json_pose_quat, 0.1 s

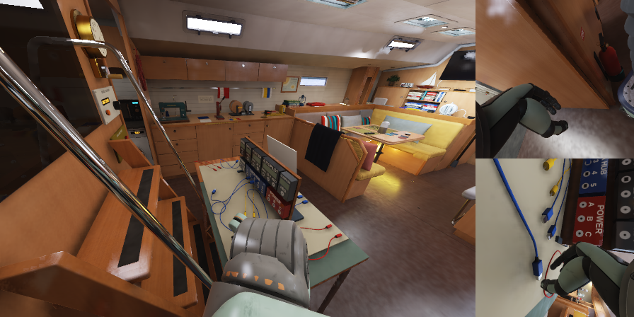R -17 -556 872, -64 16 -75, -24 -97 0, 13, tips 13 21 104, 13 57 105, 5 36 62. L 133 341 608, 0 -1 -100, -98 17 0, 22, tips 12 -22 104, 18 -57 105, 4 -57 105. Base. Head -75 27. Camera 29 -88 1511, 21 -86 -47, -97 -26 3
{"right": {"position": [-0.017, -0.556, 0.872], "rotation": [0.044, -0.929, 0.110, 0.352], "gripper": 0.013, "thumb": [0.013, 0.021, 0.104], "index": [0.013, 0.057, 0.105], "middle": [0.005, 0.036, 0.062]}, "left": {"position": [0.133, 0.341, 0.608], "rotation": [0.001, 0.643, -0.766, 0.004], "gripper": 0.022, "thumb": [0.012, -0.022, 0.104], "index": [0.018, -0.057, 0.105], "middle": [0.004, -0.057, 0.105]}, "base": [0.000, 0.000, 0.000], "head": [-1.310, 0.479]}

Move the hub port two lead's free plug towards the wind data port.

{"right": {"position": [-0.019, -0.565, 0.871], "rotation": [0.065, -0.918, 0.171, 0.352], "thumb": [0.013, 0.022, 0.104], "index": [0.013, 0.057, 0.106], "middle": [0.005, 0.037, 0.062]}, "left": {"position": [0.134, 0.340, 0.609], "rotation": [0.002, 0.643, -0.766, 0.003], "gripper": 0.023, "index": [0.018, -0.058, 0.105]}}
